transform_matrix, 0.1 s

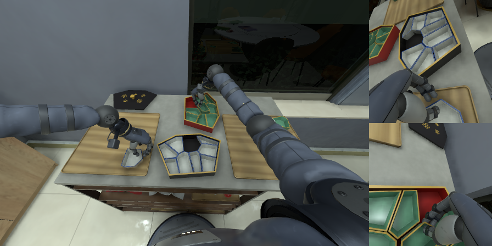R 676 -264 850, -18 -13 -97, 81 55 -23, 0, tips 14 40 124, 23 52 126, 6 54 125, -10 43 56, -22 42 51. L 444 85 851, -14 24 -96, -6 97 25, 14, tips 15 -32 124, 23 -61 125, 6 -62 125, -10 -40 66, -21 -39 59. Base. Head -16 49. Camera 126 -21 1370, 63 -18 -75, -27 -96 0
right matrix: -0.564 0.806 -0.182 0.676 0.826 0.548 -0.133 -0.264 -0.008 -0.226 -0.974 0.850; gripper: 0.000; thumb: 0.014 0.040 0.124; index: 0.023 0.052 0.126; middle: 0.006 0.054 0.125; ring: -0.010 0.043 0.056; little: -0.022 0.042 0.051
left matrix: -0.989 -0.063 -0.136 0.444 -0.094 0.967 0.238 0.085 0.117 0.248 -0.962 0.851; gripper: 0.014; thumb: 0.015 -0.032 0.124; index: 0.023 -0.061 0.125; middle: 0.006 -0.062 0.125; ring: -0.010 -0.040 0.066; little: -0.021 -0.039 0.059
base: 0.000 0.000 0.000
head: -0.271 0.854

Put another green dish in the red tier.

right matrix: -0.562 0.807 -0.181 0.676 0.827 0.546 -0.135 -0.265 -0.011 -0.225 -0.974 0.839; thumb: 0.017 0.055 0.118; index: 0.021 0.044 0.122; middle: 0.005 0.048 0.122; ring: -0.011 0.043 0.056; little: -0.021 0.041 0.051
left matrix: -0.989 -0.064 -0.135 0.444 -0.095 0.967 0.238 0.086 0.115 0.248 -0.962 0.840
